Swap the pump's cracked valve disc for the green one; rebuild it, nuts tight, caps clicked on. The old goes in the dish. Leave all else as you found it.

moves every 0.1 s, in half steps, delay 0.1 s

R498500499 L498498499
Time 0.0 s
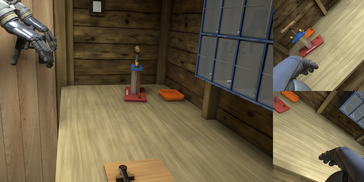C516 R414536452500600500600500507096t515488623i521606624m504606625r487607622l472604602e340538418 L391533530500600500400500494096t515512623i521394624m504394625r487393622l472396602e316539520

R498504499 L498504499
R498518496e500518500 L498518496e499520497
R498534496e500536500 L498534496e500536500
R498538499e501542503 L498538499e500542504
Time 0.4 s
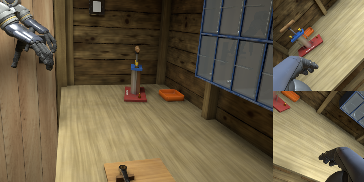C516 R414541452500600500600500507096t515488623i521606624m504606625r487607622l472604602e340542418 L391537530500600500400500493096t515512623i521394624m504394625r487393622l472396602e316543519

R498532499e502536504 L498532499e500534507
R498518499e501522503 L498518499e501522506
hold
L498498496
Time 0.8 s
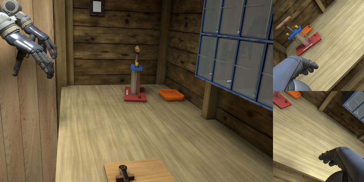C516 R414545452500600500600500507096t515488623i521606624m504606625r487607622l472604602e340547419 L391542530500600500400500494096t515512623i521394624m504394625r487393622l472396602e316548520

R498500496
hold
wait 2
R501496498501500498500
R507490497504500498500
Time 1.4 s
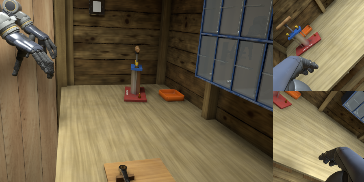C516 R414545452500600500600500507096t515488623i521606624m504606625r487607622l472604602e340547418 L391542530500600500400500494096t515512623i521394624m504394625r487393622l472396602e316548520

R511482497507500497500e515498498
R517478496508500495500e525500494
R520474494509502494500e528500494
R526466493510502492500e529498495
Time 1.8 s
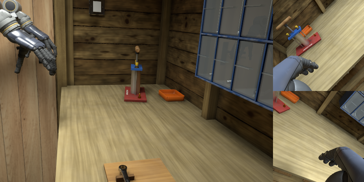C516 R417542452503600505600497506096t515488623i521606624m504606625r487607622l472604602e345546418 L391542530500600500400500493096t515512623i521394624m504394625r487393622l472396602e316548520

R529460492511500490500e536496492
R531456489512500489500e541496488
R534452484513500487500e543496484
R535450482511500486500e546496479
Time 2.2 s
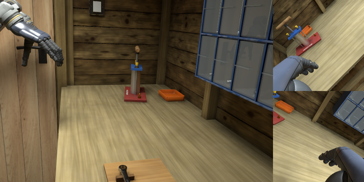C516 R425533451510599513599489505096t515488623i521606624m504606625r487607622l472604602e353545415 L391542530500600500400500494096t515512623i521394624m504394625r487393622l472396602e316548520

R534450479510500485500e550494473
R532448475510498485500e552494466
R531448470508498484500e551494461
R527452468505498484500e549494455
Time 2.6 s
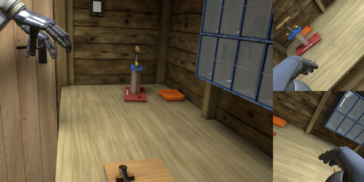C516 R433521447521596520597477505096t515488623i521606624m504606625r487607622l472604602e365544408 L391542530500600500400500494096t515512623i521394624m504394625r487393622l472396602e316548520

R524456466505496484500e548492450
R521462463502496485500e545492443
R517468461500496488500e542490437
R514474459497496489500e537488434
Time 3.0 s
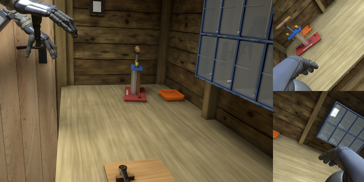C516 R439512439531592523594466507096t515488623i521606624m504606625r487607622l472604602e375542396 L391542530500600500400500493096t515512623i521394624m504394625r487393622l472396602e316548520

R511482457495494490500e530490429
R506490457494494494500e524490428
R502498456492496497500e518488426
R499506457491496499500e511488426
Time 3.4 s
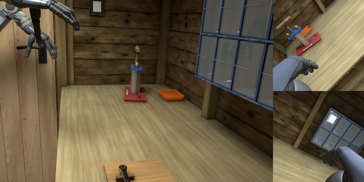C516 R442509430536591520591461512096t515488623i521606624m504606625r487607622l472604602e381540380 L391542530500600500400500494096t515512623i521394624m504394625r487393622l472396602e316548520

R496514457490496501500e504490427
R493518458491498504500e500490429
R491522459492498505500e495490433
R487526461491498506500e490492437
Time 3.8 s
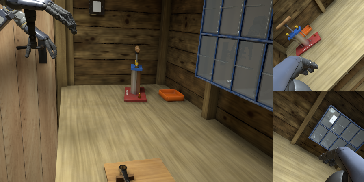C516 R441513421535593514591463517096t515488623i521606624m504606625r487607622l472604602e380538365 L391542530500600500400500493096t515512623i521394624m504394625r487393622l472396602e316548520

R486528463491498506500e489490443
R486526465493498507500e487490449
R487526468495498508500e486490455
R487524473495500508500e486492463
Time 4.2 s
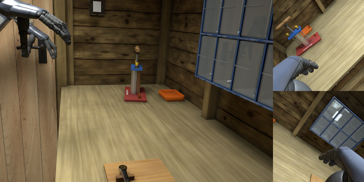C516 R438519413529595509593469520096t515488623i521606624m504606625r487607622l472604602e377536353 L391542530500600500400500494096t515512623i521394624m504394625r487393622l472396602e316548520

R486520477495500508500e488492471
R488516481496500507500e491494477
R491512485e492496483
R494506491499500502500e495498490
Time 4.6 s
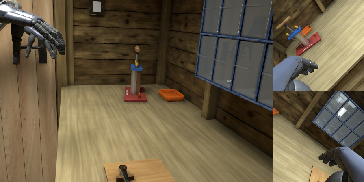C516 R436524408524597506594475521096t515488623i521606624m504606625r487607622l472604602e375535348 L391542530500600500400500493096t515512623i521394624m504394625r487393622l472396602e316548520

R496502495
hold
hold
hold
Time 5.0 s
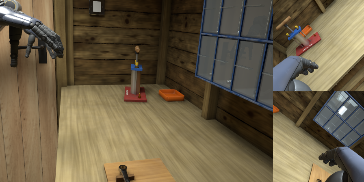C516 R435524408524597505595476522096t515488623i521606624m504606625r487607622l472604602e374535347 L391542530500600500400500493096t515512623i521394624m504394625r487393622l472396602e316548520

hold
hold
R496498500
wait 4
L500498500
L503496499501500498500
L506492499502500497500e509502501
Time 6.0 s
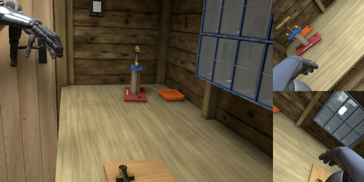C516 R435524408524597505595476522096t515488623i521606624m504606625r487607622l472604602e374535347 L392542530500600500400500494096t515512623i521394624m504394625r487393622l472396602e316548520

L508490498502500497500e514502500
L513488499503502495500e518502502
L515488498503502495500e521502501
L518486497503500495500e523502500
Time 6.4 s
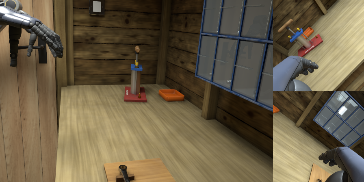C516 R435524408524597505595476522096t515488623i521606624m504606625r487607622l472604602e374535347 L394540530503600502400503494096t515512623i521394624m504394625r487393622l472396602e320549520

L521482497504500493500e524500499
L525480494504502490500e528502496
L526478493504502490500e532502494
L527478491504502490500e535502494
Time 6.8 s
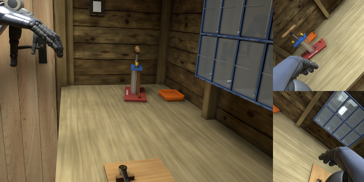C516 R435524408524597505595476522096t515488623i521606624m504606625r487607622l472604602e374535347 L400536529509600505400509495096t515512623i521394624m504394625r487393622l472396602e326549520

L530476490502502489500e536502492
L531476489502502489500e538504488
L530476486502500489500e540502485
L532476483500500488500e541504481
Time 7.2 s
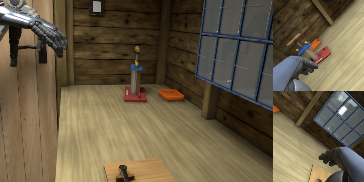C516 R435524408524597505595476522096t515488623i521606624m504606625r487607622l472604602e374535347 L407531527516599506401516497096t515512623i521394624m504394625r487393622l472396602e335549518

L532476480500502488500e542504479
L530478479499502490500e540502473
L529478476497500489500e540502471
L529480473495500490500e538502465
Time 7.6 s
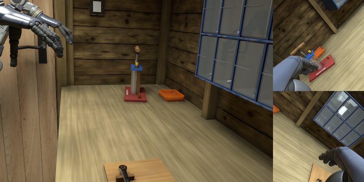C516 R435524408524597505595476522096t515488623i521606624m504606625r487607622l472604602e374535347 L415526523524597505403524497096t515512623i521394624m504394625r487393622l472396602e344550512

L528484470494502491500e536502461
L526488469495502492500e533502459
L525490468495500492500e530502455
L523492467493500493500e528502452
